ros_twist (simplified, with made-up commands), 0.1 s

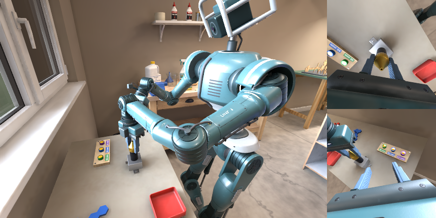R 461 -155 161, 56 47 -69, 64 -77 0, 60. L 470 16 95, 0 0 -100, -54 84 0, 38. Base. Camera 501 592 526, -26 -88 -41, -96 29 -1

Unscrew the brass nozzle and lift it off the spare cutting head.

right_twist: {linear: {x: 0.000, y: 0.000, z: 0.000}, angular: {x: 0.00, y: 0.00, z: 0.00}}
right_gripper: {position: 0.060}
left_twist: {linear: {x: 0.000, y: 0.000, z: 0.000}, angular: {x: 0.01, y: -0.02, z: 2.04}}
left_gripper: {position: 0.000}
cmd_vel: {linear: {x: 0.000, y: 0.000}, angular: {z: 0.00}}
